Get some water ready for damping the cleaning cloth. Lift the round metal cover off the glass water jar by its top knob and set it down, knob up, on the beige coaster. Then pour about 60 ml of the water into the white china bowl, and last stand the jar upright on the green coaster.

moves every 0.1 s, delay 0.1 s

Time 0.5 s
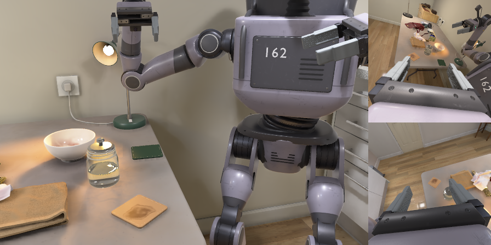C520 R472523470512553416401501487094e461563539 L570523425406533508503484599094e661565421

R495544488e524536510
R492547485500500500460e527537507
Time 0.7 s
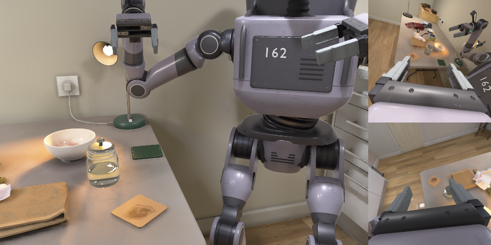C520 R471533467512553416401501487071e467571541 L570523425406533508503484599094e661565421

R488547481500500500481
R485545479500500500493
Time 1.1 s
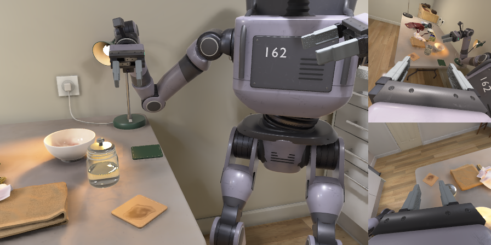C520 R466550460512553416401501487047e475581542 L570523425406533508503484599094e661565421

R486519489513510498500
R487516491515511498500
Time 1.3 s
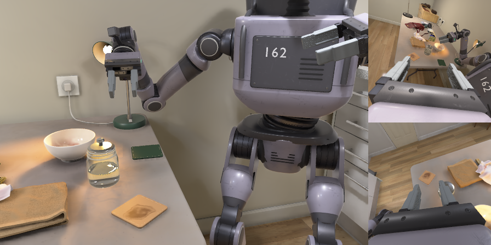C520 R463556457507560420400503493047e475580543 L570523425406533508503484599094e661565421

R488514491515511498500
R489513491515511498500
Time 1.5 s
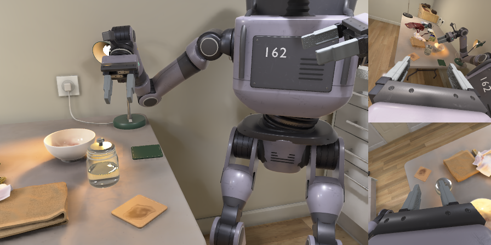C520 R460559455502568427400505502047e471576543 L570523425406533508503484599094e661565421

R489513492515511498500
R489513493514511499500
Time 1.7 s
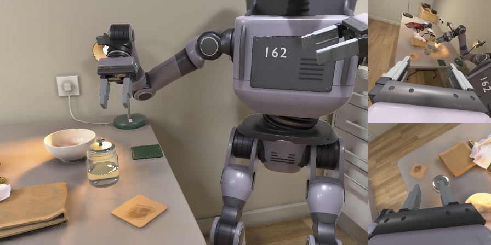C520 R458562453497576436401505510047e466569542 L570523425406533508503484599094e661565421

R489514493514511499500
R490514492514511498500
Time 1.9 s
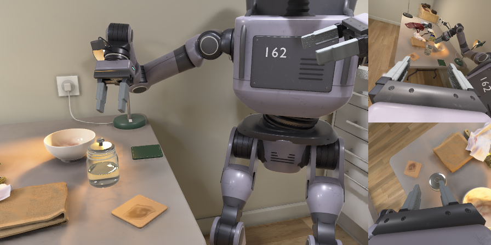C520 R455566451492584447402504521047e460559540 L570523425406533508503484599094e661565421

R491514493514511498500
R492515496514510498500
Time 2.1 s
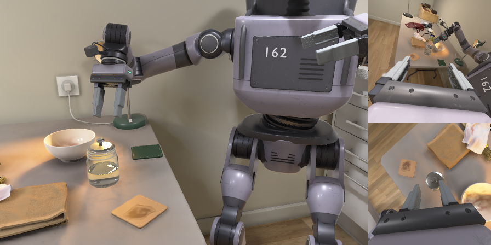C520 R453569449489590457405503530047e457550538 L570523425406533508503484599094e661565421

R494515497511508499500
R497515495507505499500
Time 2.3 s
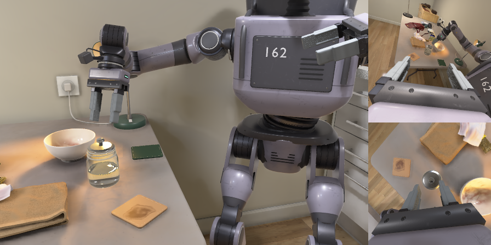C520 R451571449488593465406501535047e456548536 L570523425406533508503484599094e661565421

R499511496
hold
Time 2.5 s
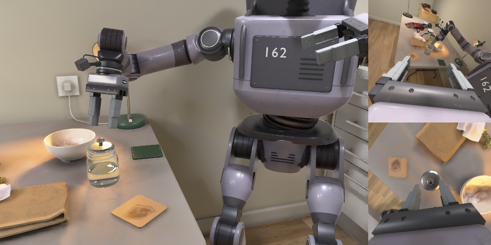C520 R451574448487594469408500538047e456551531 L570523425406533508503484599094e661565421

R500501500500500500500
hold
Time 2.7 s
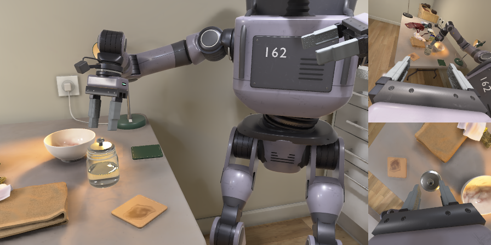C520 R451575448487594469408500538047e456551531 L570523425406533508503484599094e661565421

hold
R499503499
R498508498
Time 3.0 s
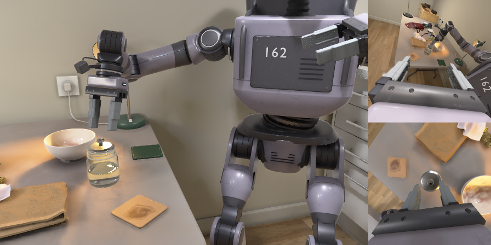C520 R451575448487594469408500538047e456551531 L570523425406533508503484599094e661565421

R497514496
R497518495
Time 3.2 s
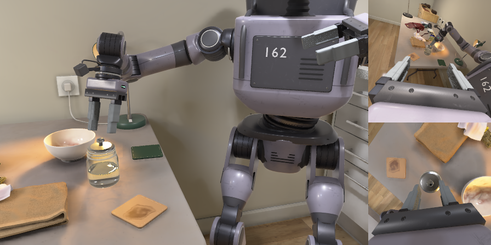C520 R450577447487594469408500538047e456551531 L570523425406533508503484599094e661565421

R498516496
R498510497500500500460
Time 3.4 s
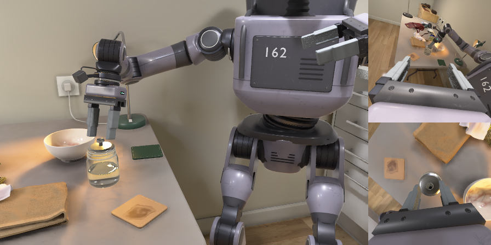C520 R450581446488594469408500538047e456553531 L570523425406533508503484599094e661565421

R499505498500500500460
R500503499500500500460
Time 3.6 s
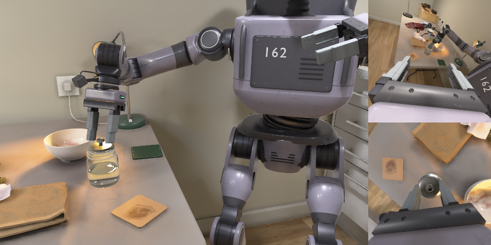C520 R449583445487594469408500538047e457554531 L570523425406533508503484599094e661565421

R500502499
R500501500500500500471
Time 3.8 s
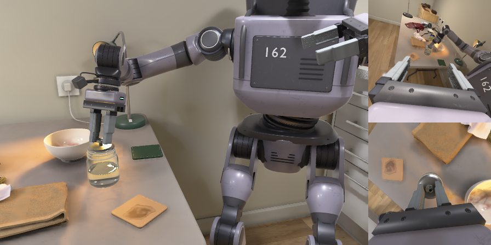C520 R449583445487594469408500538020e457554530 L570523425406533508503484599094e661565421

R500501500
hold
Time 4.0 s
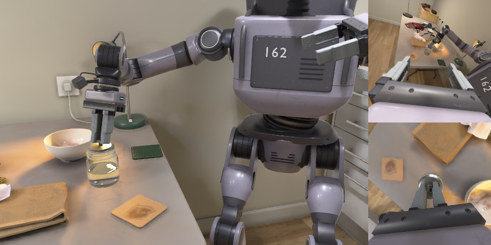C520 R449583445487594469408500538019e457554530 L570523425406533508503484599094e661565421

hold
hold
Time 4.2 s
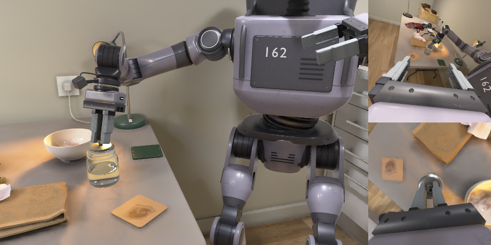C520 R449583445487594469408500538019e457554530 L570523425406533508503484599094e661565421

R502495497
R506490492
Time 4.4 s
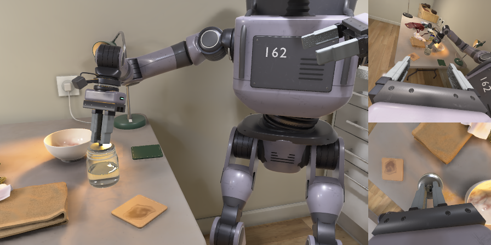C520 R449583445487594469408500538019e457554530 L570523425406533508503484599094e661565421

R514487482
R521488473
